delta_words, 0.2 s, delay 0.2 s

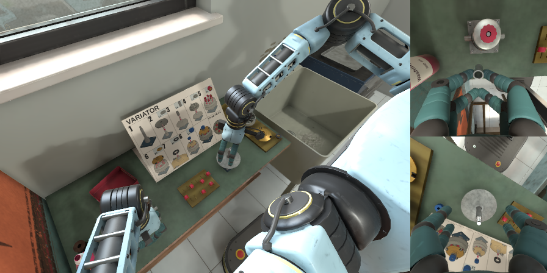R 96 590 421, -2 100 0, -37 0 -93, 91, tips 19 -54 131, 19 54 131, -19 54 131, -19 -54 131. L -145 602 143, 0 100 1, 81 0 59, 11, tips 19 13 130, 19 -14 130, -19 -5 127, -19 5 127. Base. Camera 684, 1 78 63, 100 -1 0

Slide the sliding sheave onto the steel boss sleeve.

R right 27 up 34 away 61 ccw 2 close 1t500500500i500499500m500499500r500500500 L right 62 up 46 away 65 tipaway 0 close 11t500480490i500532481m500522486r500478486
